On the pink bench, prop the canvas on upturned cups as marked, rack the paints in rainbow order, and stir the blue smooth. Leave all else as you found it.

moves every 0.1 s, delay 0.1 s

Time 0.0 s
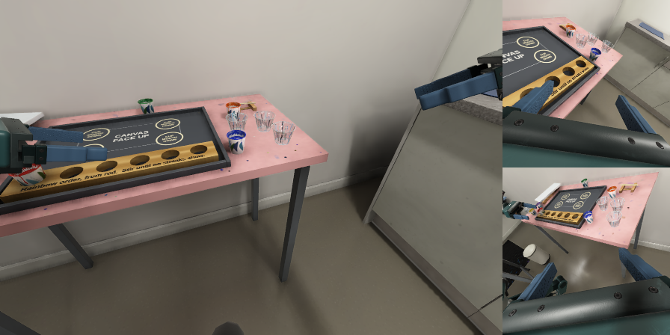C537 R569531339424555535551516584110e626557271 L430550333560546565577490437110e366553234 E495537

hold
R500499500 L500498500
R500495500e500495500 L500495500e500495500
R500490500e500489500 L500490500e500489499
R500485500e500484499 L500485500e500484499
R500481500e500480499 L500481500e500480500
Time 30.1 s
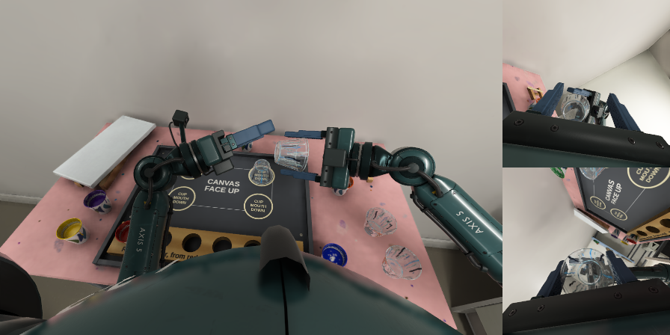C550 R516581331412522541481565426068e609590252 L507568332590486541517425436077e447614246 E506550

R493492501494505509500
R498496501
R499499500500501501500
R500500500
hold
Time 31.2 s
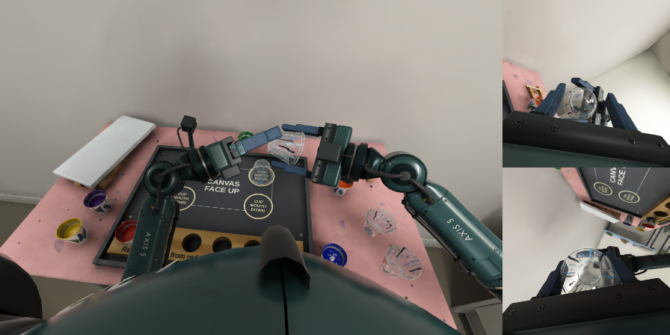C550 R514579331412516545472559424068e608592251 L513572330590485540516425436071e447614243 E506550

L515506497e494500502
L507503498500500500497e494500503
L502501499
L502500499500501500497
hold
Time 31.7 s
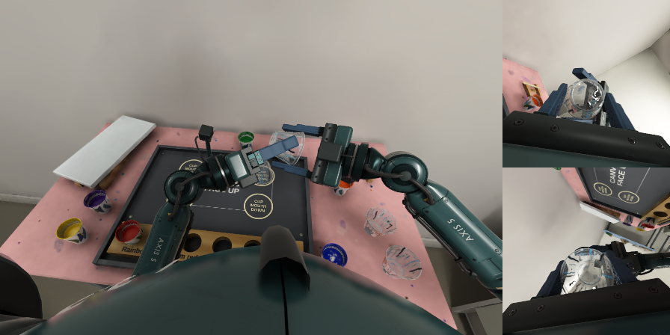C550 R514579331412517545472559424068e608592251 L519574329590485541517425436064e445614243 E506550

hold
R498500500500499500503
hold
hold
hold
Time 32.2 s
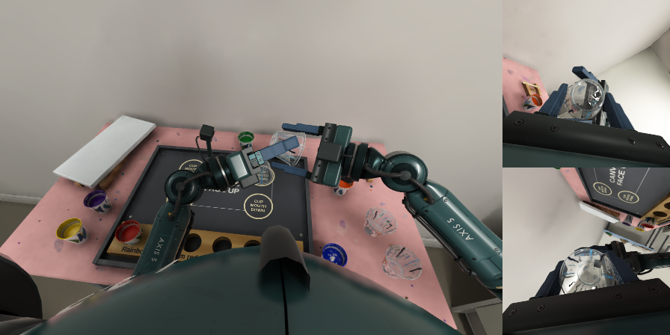C550 R514579331412517544473559424072e607592251 L519574329591486540516425436064e445614244 E506550

hold
hold
hold
R501500500500500500521
hold
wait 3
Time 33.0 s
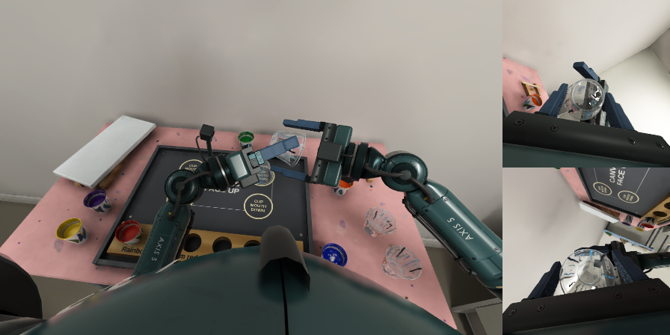C550 R514579331412517544473559424093e608592251 L519574329591485540516425436063e445614244 E506550

hold
R502501500 L499500500
R505502500 L498499500
R513505498500500499500 L493499501499499501500
R524510496501499495500 L485499503499499502500
R530515493504495488500 L475505508500498508500
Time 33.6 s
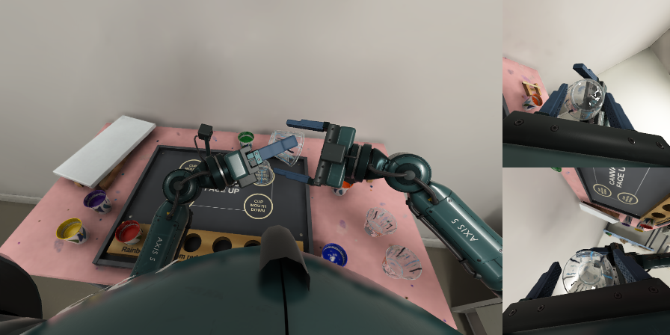C550 R517580331412517544473559424093e609591249 L518574329590486540517425436063e444614244 E506550

R532521491507492480500 L464515515499496515500
R532523490508490475500 L457525520498494521500
R531523489508489474500 L454532522498492526500e467493513
R530523490508489474500 L453534523497491527500e470492513
R531523490509489473500 L454533522497492527500e471491514
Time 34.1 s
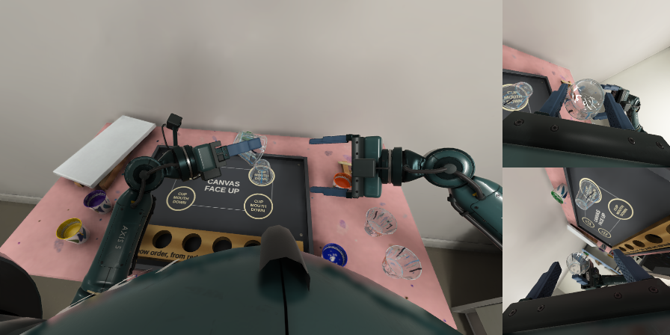C550 R536592326419548534514572432093e622578245 L495586339584520550550435442063e425612250 E506550

R531522491509490473497 L455532521497492526500e474490514
R531522491508490473496 L454531521497492526500e477489513
R532521491508490473500 L453531521498492527500
R532521491508489474497 L451532522498492528500
R533521492509489473500 L451532521497492527500
